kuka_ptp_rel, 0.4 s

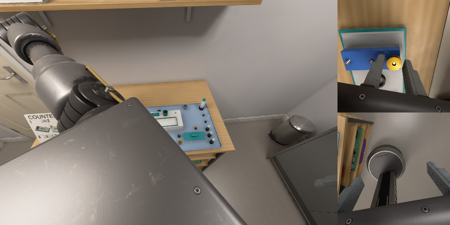R joints 125 33 -105 130 -74 25 -173, 408 -206 393, 0 0 -100, 0 -100 0, 110. L joints 43 104 -122 90 -12 10 -146, 46 725 66, 0 0 -100, -73 -68 0, 32. Torso joints 897. Base. Head 52 54. Camera 96 58 733, 37 46 -81, 78 -62 0

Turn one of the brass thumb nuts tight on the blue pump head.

L: PTP_REL {A1 6.40, A2 1.04, A3 -3.06, A4 -0.14, A5 -3.51, A6 -0.34, A7 23.16}
L: GRIP(31.9)
